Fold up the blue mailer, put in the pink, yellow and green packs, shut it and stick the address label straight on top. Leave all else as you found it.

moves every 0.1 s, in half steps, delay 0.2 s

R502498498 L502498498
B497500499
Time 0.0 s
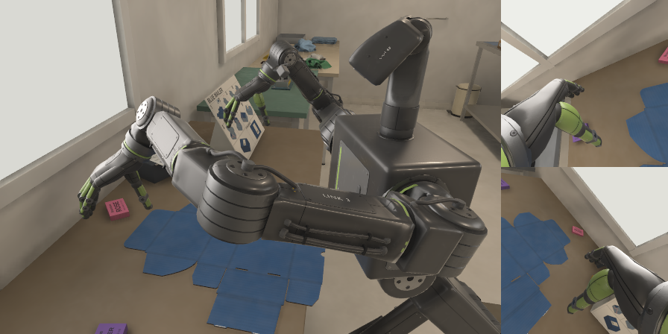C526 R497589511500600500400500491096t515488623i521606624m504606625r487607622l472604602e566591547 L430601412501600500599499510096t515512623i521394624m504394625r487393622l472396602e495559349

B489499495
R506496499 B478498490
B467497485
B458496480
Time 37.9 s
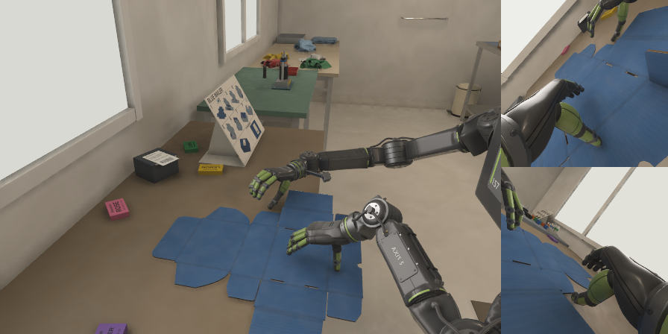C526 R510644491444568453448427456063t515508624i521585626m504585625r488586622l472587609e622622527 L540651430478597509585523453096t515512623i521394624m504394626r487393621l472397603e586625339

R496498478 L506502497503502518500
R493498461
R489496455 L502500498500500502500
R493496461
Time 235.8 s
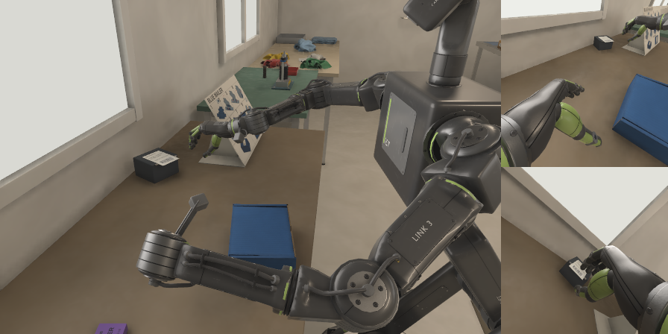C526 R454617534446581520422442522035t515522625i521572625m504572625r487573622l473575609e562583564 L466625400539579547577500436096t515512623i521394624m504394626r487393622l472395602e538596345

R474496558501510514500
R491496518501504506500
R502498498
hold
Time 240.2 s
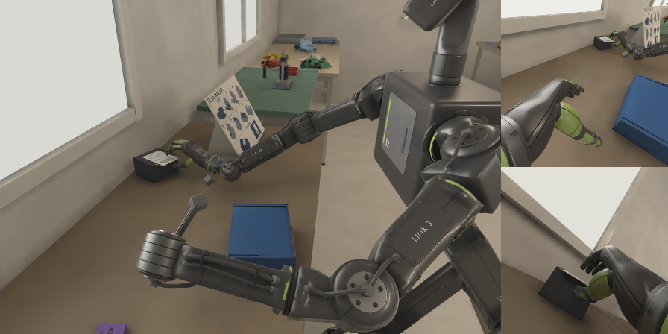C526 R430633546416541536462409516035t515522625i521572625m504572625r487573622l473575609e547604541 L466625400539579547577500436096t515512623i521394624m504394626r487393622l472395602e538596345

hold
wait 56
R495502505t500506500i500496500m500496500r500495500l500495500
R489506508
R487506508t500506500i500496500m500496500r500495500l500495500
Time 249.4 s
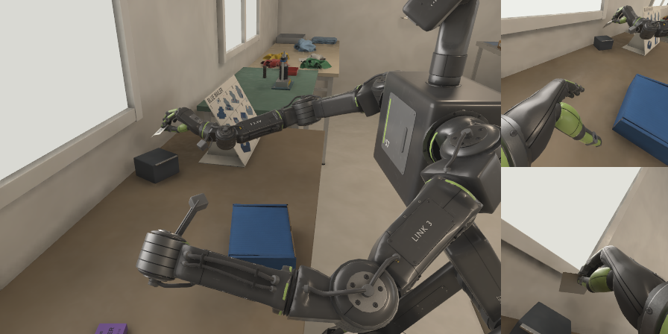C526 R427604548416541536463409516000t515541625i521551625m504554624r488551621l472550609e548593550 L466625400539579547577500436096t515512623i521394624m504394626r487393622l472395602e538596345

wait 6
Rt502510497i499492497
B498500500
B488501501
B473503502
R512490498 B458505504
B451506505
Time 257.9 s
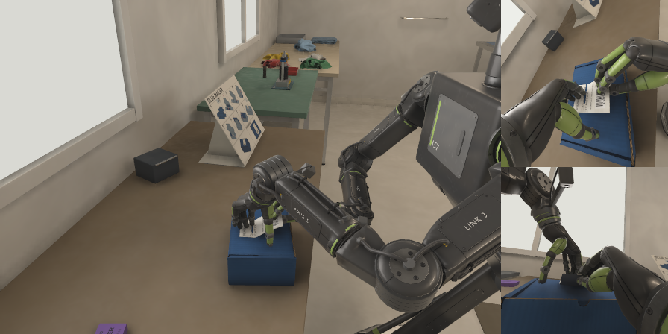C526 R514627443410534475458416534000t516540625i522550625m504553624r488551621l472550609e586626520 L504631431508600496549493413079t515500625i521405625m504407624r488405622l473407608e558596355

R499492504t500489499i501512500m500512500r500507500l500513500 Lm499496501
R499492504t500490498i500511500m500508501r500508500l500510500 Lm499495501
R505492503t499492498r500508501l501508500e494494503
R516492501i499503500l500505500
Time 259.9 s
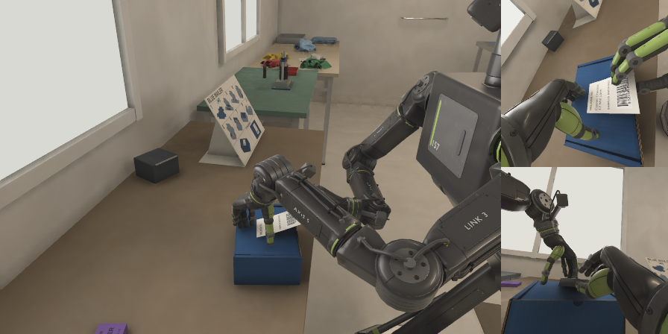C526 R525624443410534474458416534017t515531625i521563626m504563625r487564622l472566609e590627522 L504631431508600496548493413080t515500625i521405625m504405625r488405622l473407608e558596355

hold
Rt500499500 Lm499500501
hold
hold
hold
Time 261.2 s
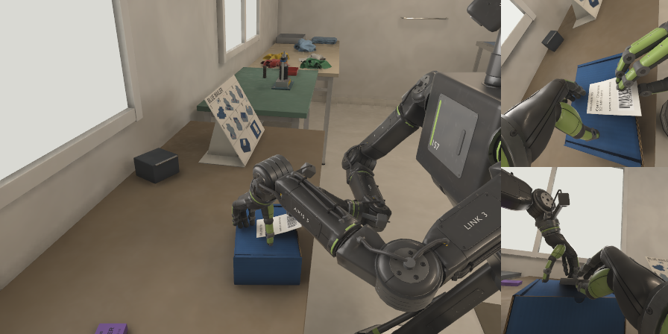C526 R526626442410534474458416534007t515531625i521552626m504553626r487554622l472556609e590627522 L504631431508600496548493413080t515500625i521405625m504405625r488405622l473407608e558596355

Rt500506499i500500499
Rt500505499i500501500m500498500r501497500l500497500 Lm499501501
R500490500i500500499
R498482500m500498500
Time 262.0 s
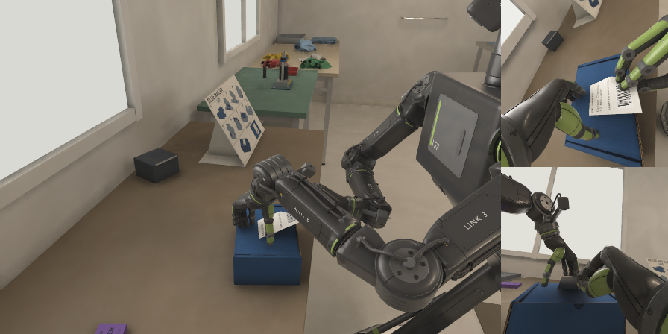C526 R525621442410534474458416534000t515536624i521548625m504551625r488547622l472549609e589627522 L504631431508600496548493413080t515500625i521405625m504405625r488405622l473407608e558596355

R496468501i500495498 Lm499502501
R498478500t500507498i499494498m500497499e488494500
R500488500
hold
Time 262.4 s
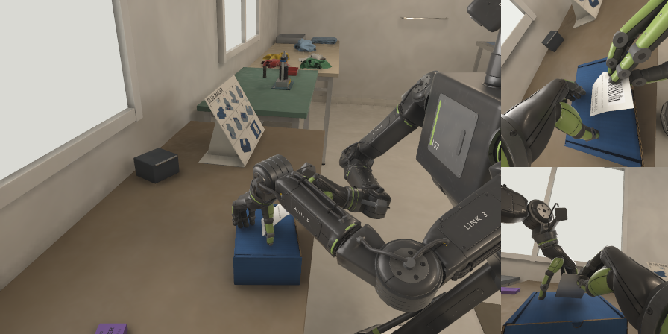C526 R524615442410534474458416535000t515537624i521548625m504551625r488547622l472549609e586625522 L504631431508600496548493413080t515500625i521405625m504405625r488405622l473407608e558596355

Ri500495498
hold
L501506496
L501490496
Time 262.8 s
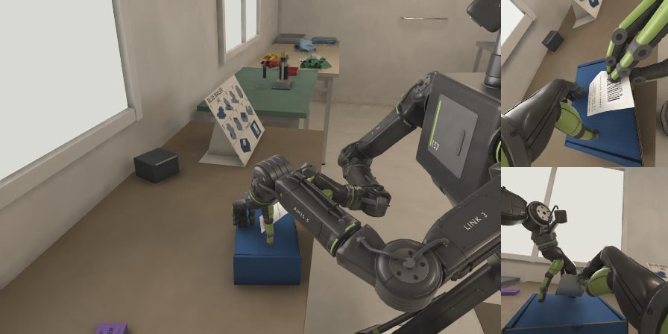C526 R524614442410534474458416534000t515537624i521547624m504550625r488547622l472549609e586625522 L504631431508600496548493413080t515500625i521405625m504405625r488405622l473407608e558596355

L498472490
L501450471
R500498500 L504440448m501499499
R486500501504502499500 L511450429e515472448
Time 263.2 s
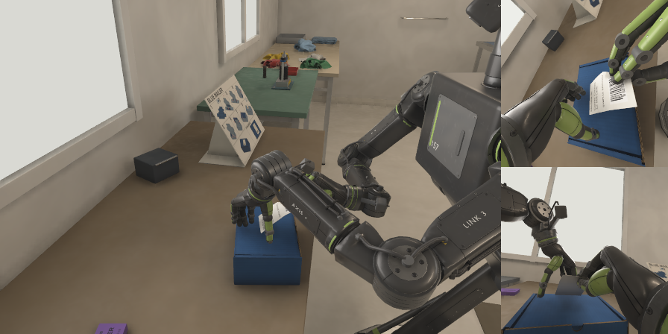C526 R524615442410534474458416534000t515537624i521547624m504550625r488547622l472549609e586625522 L504624427509600495549491413079t515500625i521405625m503407626r488405622l473407608e558593354

R466504502506504501500 L516468426
R456508504506506501500 L511484453
R458510504506506499500t501508498 L505494485
R474512505
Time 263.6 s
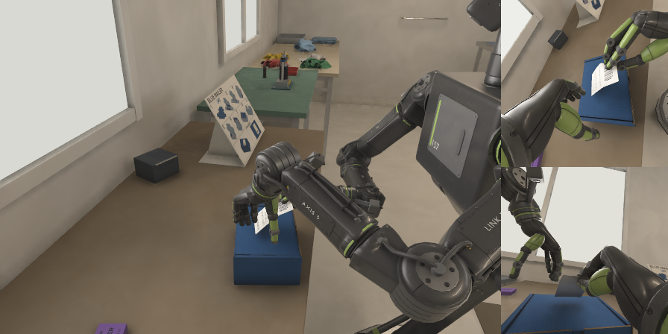C526 R517616443409535478459415533000t515537624i521547624m504550625r488547622l472549609e584624521 L506619415509600495549492413079t515500625i521405625m504406625r488405622l473407608e561589344

R494518503
R508520500
R512514500
R510512500e500500500
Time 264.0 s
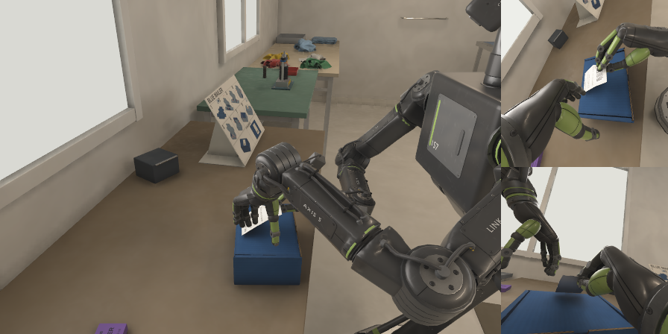C526 R514620443409536480459414532000t515537624i521547624m504550625r488547622l472549609e584625520 L506618415509599495549491413079t515500625i521405625m504406625r488405622l473407608e561589344

R508510500
R508510500 L507500505
R508510500 L513500514
R508510500 L512508541
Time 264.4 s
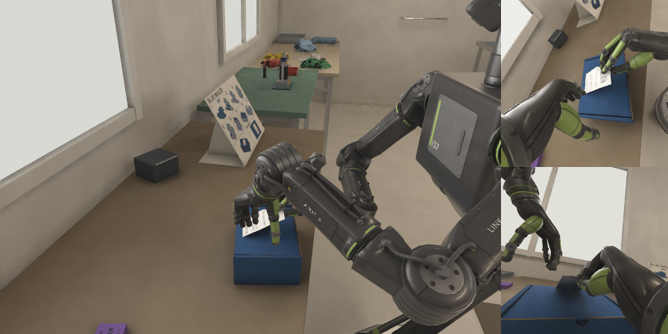C526 R516622443409536480459414532000t515537624i521547624m504550625r488547622l472549609e585625520 L507618415509599495549491413079t515500625i521405625m504406625r488405622l473407608e561589344

R509510502 L508518566
R507512503 L507528570
R505510503 L506532556
R504510499 L508532533
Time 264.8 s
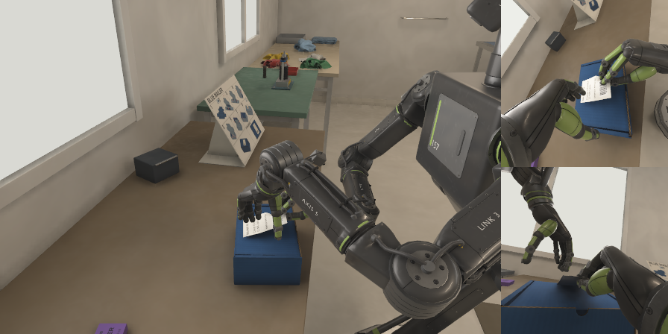C526 R517625444409536480459414532000t515537624i521547624m504550625r488547622l472549609e586626520 L508622427509599495548491413079t515500625i521405625m504406625r488405622l473407608e559592350

R504508499 L510530512
R504504499 L509526502
L506524499
Rt502509497i499497499 L502520500
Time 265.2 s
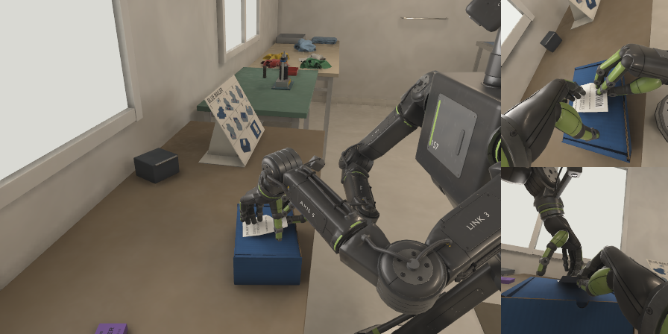C526 R518627443409536480459414532000t515537624i521547624m504550625r488547622l472549609e587626520 L510629431509599495549491413079t515500625i521405625m504406625r488405622l473407608e559595353

L502518500
L504520499i500501500
L504522499
R500498500 Lm500498501
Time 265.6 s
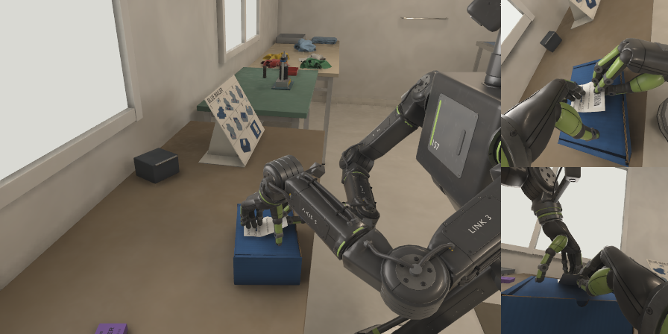C526 R518627443409536480459414532000t515537624i521548625m504550625r488547622l472549609e587626520 L509631431507600497549494413079t515500625i521405625m504408625r488405622l473407608e560597353

Lm499497501
L506520497m499496502
Lm499495502
Rt501506498 Li501501501
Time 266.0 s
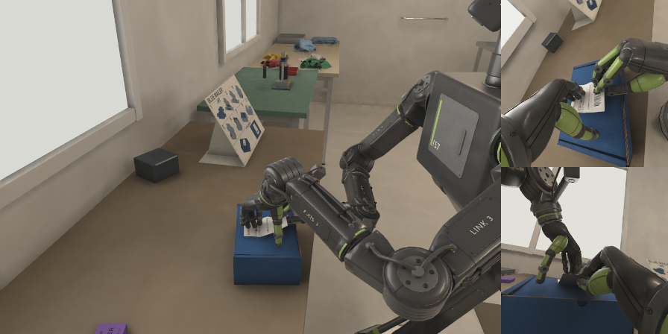C526 R518627443409536480459414532000t515538624i521548625m504550625r488547622l472549609e587626520 L509632432506600498549495413078t515500625i520405625m504408624r488405622l473407608e560597352

R500496502t500502500i500499500m500499500 Lm499494502
R498494502t500499500i500501500m500501500r500501500l500501500
R496492503t500497500i500507502m500504500r500504500l500504500 Lm499493501
R497492505t500495500m500506500r500506500l500505500
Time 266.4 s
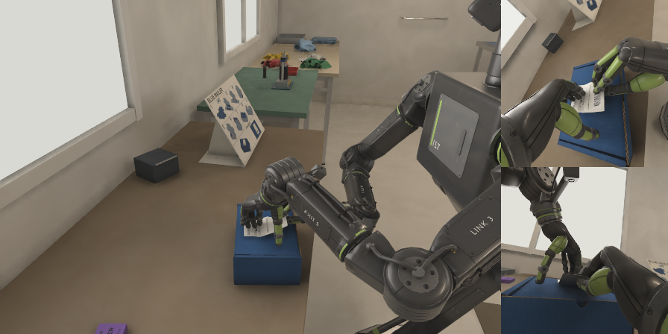C526 R518627443409536480459414532000t515536624i521548625m504550625r488547622l472549609e587626520 L509631432506600498549495413078t515500625i520405626m504408625r488405622l473407608e561597352

R497492505t500491500i500516501m500511500r500513500l500514500 Lm499492501
Rt500491499m500510500r500510500
R498496502t500493499i500508499r500507499l500508500 Li502501500
Rt501495499r500505500l500504500 Lm499491502
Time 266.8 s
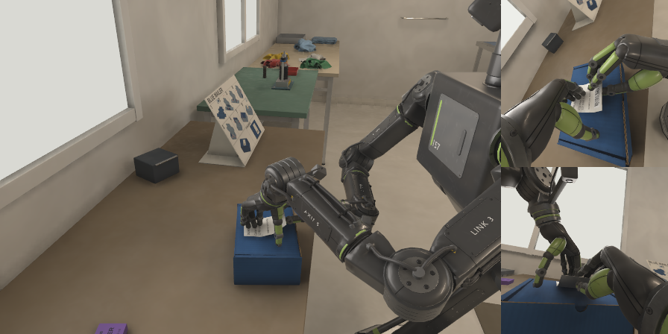C526 R517625444409536480459414532021t514526624i520562626m504562625r488559622l472563609e586626521 L509631432506600498549495413079t515500625i521405626m504408625r488405622l473407608e561597352

Rt501498500 L504520497
Li501502500m499490502
Rt502501500
Rt502502500 Lm499489502
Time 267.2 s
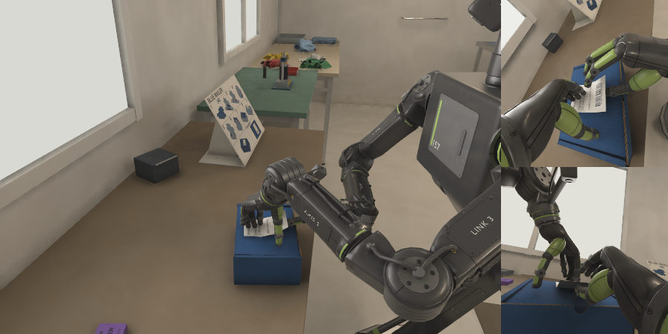C526 R517625444409536480459414532026t514523624i520563626m504563625r488563622l472565609e586626521 L510631432506600498549495413078t515500625i522406625m504408625r488405622l473407608e561597352

Rt502503500 Li500501500
hold
Rt501503500 Li499501500m499488501
R502498500t501502501
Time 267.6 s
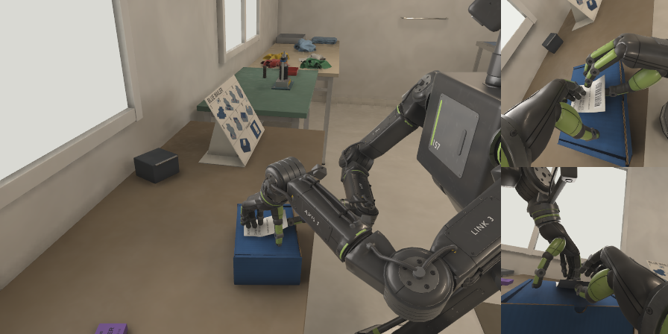C526 R517625444409536480459414532023t515525624i520563626m504563625r488563622l472566609e586626521 L510631431506600498549495413078t515500625i522406625m504408625r488405622l473407608e561597352

R508498500 Lm499487500
R511498502
R513498502t502502500
R514496501t502503499 Lm499486501
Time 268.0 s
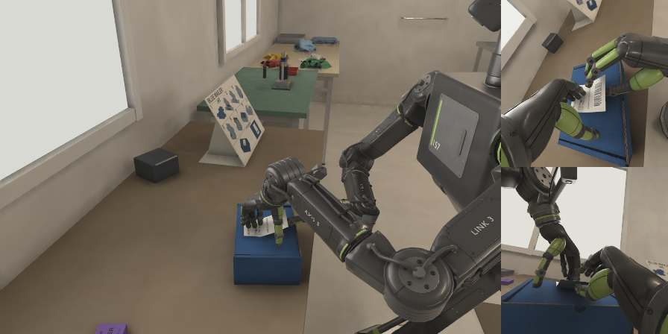C526 R518625444409536480459414532024t515525625i520563626m504563625r488563622l472566609e587626521 L510631431506600498549495413079t515500625i521406625m504407625r488405622l473406608e561597352

R516496501
R514498501t500502499
R511498502t499503500 Li500500501
R509498502e498500502 Li500499500
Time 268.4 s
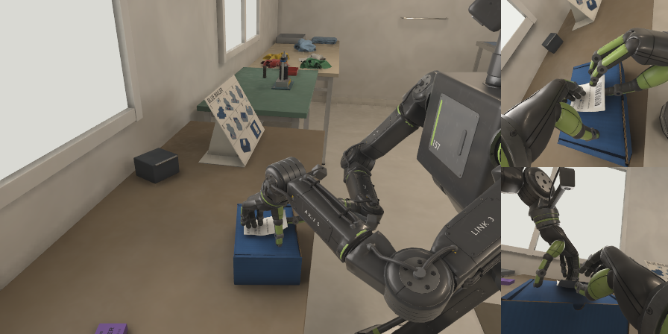C526 R521625444409536480459414532020t516528624i520563626m504563625r488563622l472566609e588627521 L510631431506600498549495413079t515500625i521406625m504406625r488405622l473406608e561597352

R509500502e496500503
R511500502
R511498502
R509498502
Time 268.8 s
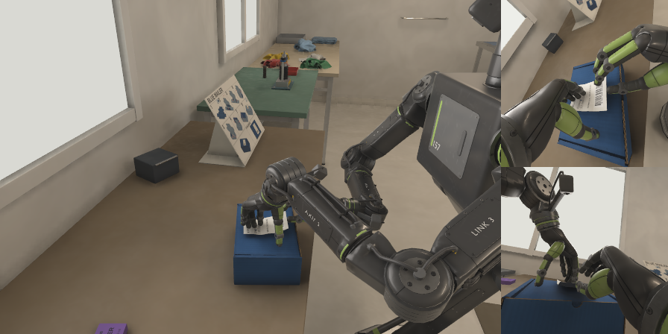C526 R523625444409536480459414532018t516530624i520563626m504563625r488563622l472566609e588627521 L510631431506600498549495413080t515500625i521406625m504405625r488405622l473406607e561598352

R509498502
R511498502 Lm500488500
R510500500
R510500500
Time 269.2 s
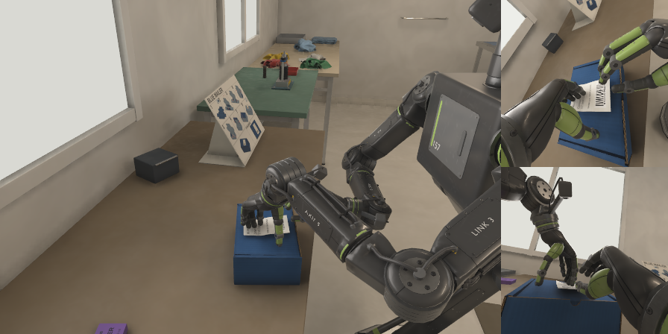C526 R526624444409536480459414532018t516531624i520563626m504563625r488563622l472566609e589627522 L510631431506600498549495413080t515500625i521405625m504405625r488405622l473406607e561598352

R511498502 Lm500488501
hold
R500500502
hold
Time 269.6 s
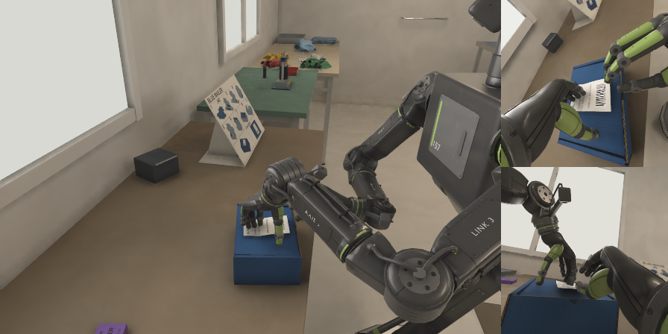C526 R528624444409536480459414532018t516531624i520563626m504563625r488563622l472566609e590628522 L510631431506600498549495413080t515500625i521405625m504405625r488405622l473406607e561598352

hold
hold
hold
hold
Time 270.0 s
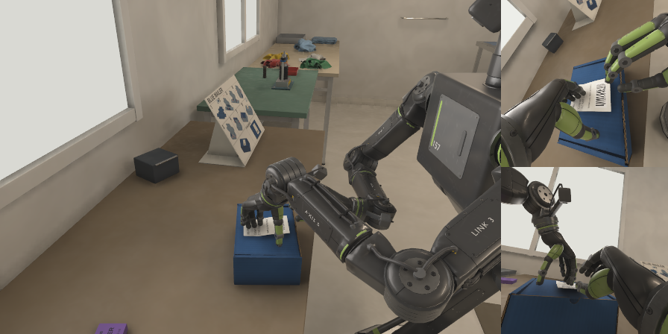C526 R528624444409536480459414532018t516531624i520563626m504563625r488563622l472566609e590628522 L510631431506600498549495413080t515500625i521405625m504405625r488405622l473406607e561598352

R496500503
Lm500489502
hold
hold
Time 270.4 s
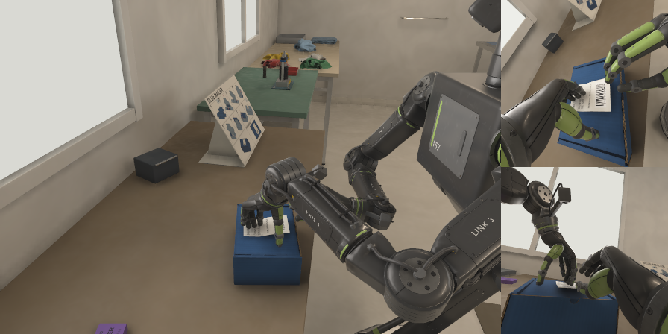C526 R528624444409536480459414532018t516531624i520563626m504563625r488563622l472566609e590628522 L510631431506600498549495413080t515500625i521405625m504405625r488405622l473406607e561598352

hold
R488500521514488487500 L502516500
R478498537529474472500 L502512500
R476494545534468465500e478422598 L502510502
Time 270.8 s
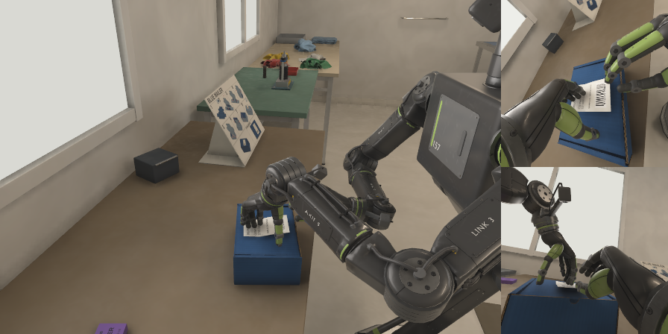C526 R527624445411540479455415527018t516531624i520563626m504563625r488563622l472566609e590626525 L510631431506600498549495413080t515500625i521405625m504405626r488405622l472406607e560597352

R478494543534468465500e476412590 L502508502m500490500
R479494539534468467500e479406581 L502508502
R478494537533468467500 Lm500492499
R479496539532468465500
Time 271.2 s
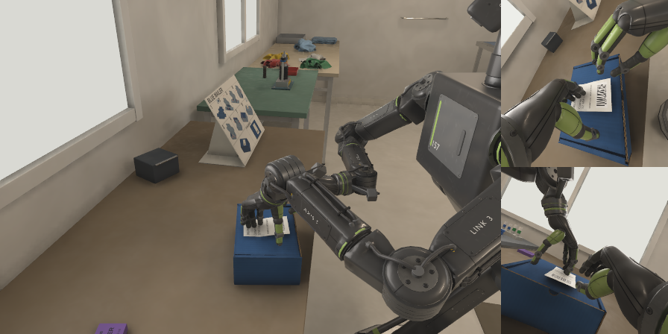C526 R522625454430567474432427493018t516531624i520563626m504563625r488563622l472566609e585608544 L510631431507600496549493413081t515500625i521405625m504403627r488405622l472406607e560597352

R482500536531472468500 Lm500494499
R490514522519482480500 Lm500496499
R497530507507494493500
R502538500 Lm500497500
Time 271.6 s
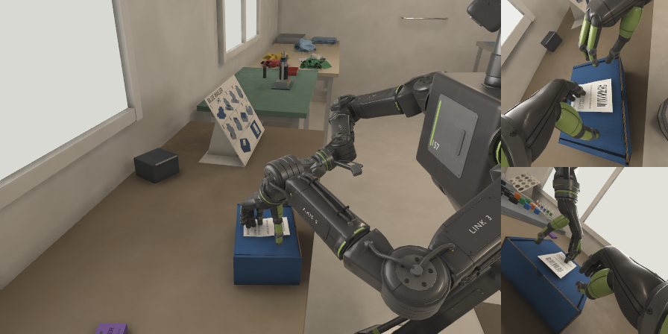C526 R519627461451585478423447465018t515531624i520563626m504563625r488563622l472566609e583591554 L510631431508600496549493413082t515500625i521405625m504401625r488405622l472406607e560597352

R502532498 L502506500m499498501
R502520500 L492506500m499499501
R500516500t499494502 L482506499m500500501
Rt499491502 L475506497
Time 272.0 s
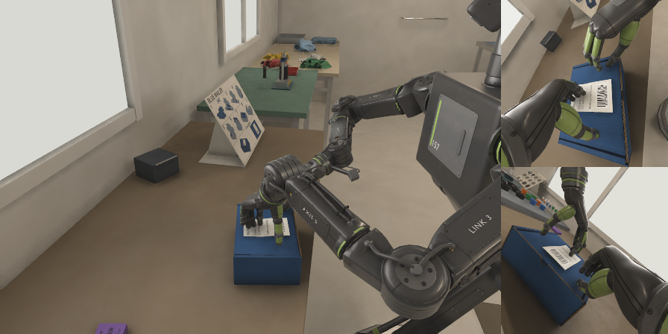C526 R519631461451584478423447465011t515538622i520563626m504563625r488563622l472566609e584594553 L509631432508600496548493413081t515500625i521405625m504403625r488405622l472406607e560597353

Rt499489503 L477506496m499499501
Rt499487503 L497506496m498499501
Rt499486503 L522508496m498499501
Rt499484504 L540508495m499500501
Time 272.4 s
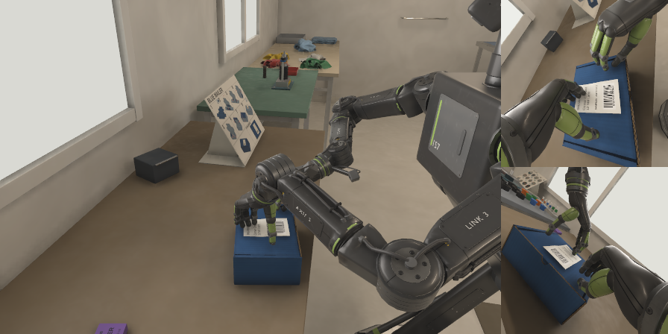C526 R519631461451584478423447465011t515538622i520563626m504563625r488563622l472566609e584594553 L506631432508600496548493413081t515500625i521405625m504404625r488405622l472406607e559596355

Rt499483504 L548510497m501503501
Rt499482504 L552510496
Rt499481503 L552510496m502505500e512502479
Rt499481503 L550510495m502506500
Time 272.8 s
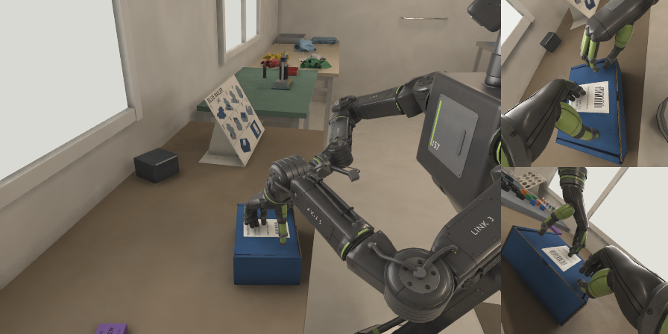C526 R519631461451584478423446465012t515536623i520563626m504563625r488563622l472566609e584594553 L514631432507600496549493413082t515500625i521405625m502401625r488405622l472405607e562598351

Rt499480503 L548508497
Rt499479503 L544508498m502505501
Rt499478503 L542506496
Rt499477503 L538506495
